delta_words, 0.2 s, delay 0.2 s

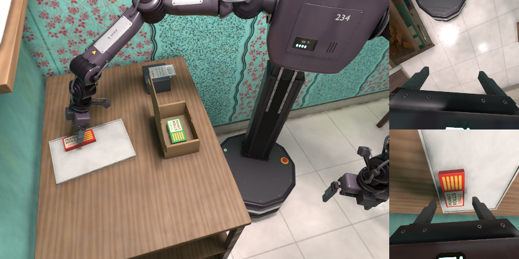R -418 816 608, -33 93 -17, 45 0 -89, 79. L 475 748 314, 0 100 0, 98 0 -19, 110. Base. Camera 1684, 2 79 61, 100 -3 0

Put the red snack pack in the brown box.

R left 4 down 37 near 2 tipaway 0 L right 0 tipaway 0 B500500500
